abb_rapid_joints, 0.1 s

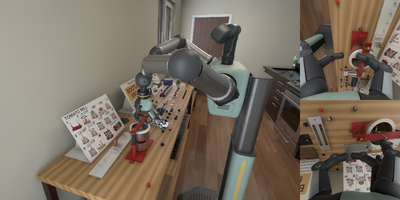R joints 126 0 -111 88 -66 36 91, 500 77 285, 0 5 -100, 0 100 5, 4, tips 0 -13 129, 23 77 145, 0 9 131, -23 78 145. L joints 141 57 -131 124 -79 24 -30, 430 319 253, 0 -1 -100, 100 0 0, 27, tips 0 23 129, 23 -100 131, 0 -21 131, -23 -102 129. Torso joints 811. Base. Camera 156 1021 676, 30 -88 -36, -95 -33 1
T_ROB_R: MoveAbsJ [126.1,-0.3,-111.1,88.4,-66.1,36.2,90.8], vmax, fine, tool0;
T_ROB_R: g_MoveTo 4.1;
T_ROB_R: Set_thumb [0.0,-13.3,128.5];
T_ROB_R: Set_index [23.0,77.1,144.7];
T_ROB_R: Set_middle [0.0,8.5,130.5];
T_ROB_R: Set_ring [-23.0,77.7,145.1];
T_ROB_L: MoveAbsJ [141.5,57.0,-131.4,124.2,-78.6,23.7,-30.4], vmax, fine, tool0;
T_ROB_L: g_MoveTo 26.9;
T_ROB_L: Set_thumb [0.0,23.3,129.1];
T_ROB_L: Set_index [23.0,-100.1,131.4];
T_ROB_L: Set_middle [0.0,-21.3,130.8];
T_ROB_L: Set_ring [-23.0,-102.3,129.2];
Set_torso [810.8];
Set_base [0.0,0.0,0.0];

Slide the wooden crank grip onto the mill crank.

T_ROB_R: MoveAbsJ [126.1,-0.1,-111.0,88.5,-66.1,36.2,90.8], vmax, fine, tool0;
T_ROB_R: g_MoveTo 0.0;
T_ROB_R: Set_thumb [0.0,-0.2,120.5];
T_ROB_R: Set_index [23.0,77.2,144.7];
T_ROB_R: Set_middle [0.0,-14.4,112.5];
T_ROB_R: Set_ring [-23.0,77.3,145.2];
T_ROB_L: MoveAbsJ [141.4,56.9,-131.3,124.2,-78.6,23.7,-30.2], vmax, fine, tool0;
T_ROB_L: g_MoveTo 27.0;
T_ROB_L: Set_thumb [0.0,23.1,129.4];
T_ROB_L: Set_index [23.0,-103.5,128.2];
T_ROB_L: Set_middle [0.0,-21.2,130.8];
T_ROB_L: Set_ring [-23.0,-102.4,129.1];
Set_base [0.0,33.1,0.0];
